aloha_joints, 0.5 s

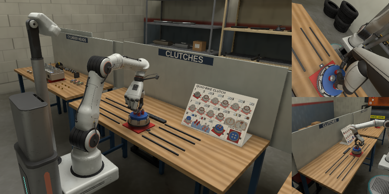R joints -19 17 90 -46 123 130, 510 123 124, 17 9 -98, -89 -42 -19, 6, tips 24 47 154, 25 87 156, 9 62 105, -14 57 94, -31 56 84. Torso joints 389. Base. Camera -380 -932 755, 62 69 -36, 75 -66 2
[-0.329, 0.292, 1.568, -0.795, 2.154, 2.276, 0.05, 0.024, 0.047, 0.154, 0.025, 0.087, 0.156, 0.009, 0.062, 0.105, -0.014, 0.057, 0.094, -0.031, 0.056, 0.084, 0.389, 0.000, 0.000, 0.000]

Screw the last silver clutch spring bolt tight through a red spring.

[-0.442, 0.098, 1.816, -0.946, 1.750, 1.570, 0.04, 0.024, 0.047, 0.154, 0.025, 0.086, 0.156, 0.008, 0.062, 0.106, -0.014, 0.057, 0.093, -0.030, 0.056, 0.084, 0.389, 0.000, 0.000, 0.000]
